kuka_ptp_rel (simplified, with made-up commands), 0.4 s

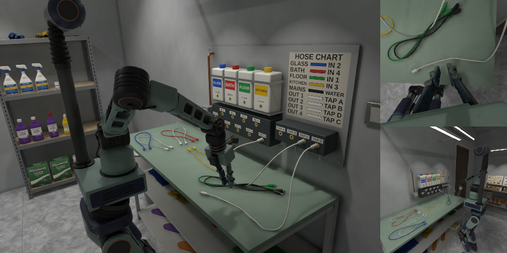R joints 97 52 73 127 -66 39 2, 402 -215 135, 29 8 -95, 26 -97 0, 23. Torso joints 399. Base. Camera -195 -960 700, 48 82 -32, 85 -52 -6

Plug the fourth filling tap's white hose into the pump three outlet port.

PTP_REL {A1 1.71, A2 6.28, A3 3.45, A4 -0.33, A5 1.41, A6 4.24, A7 -17.50}
SET_torso({t1 1.0})
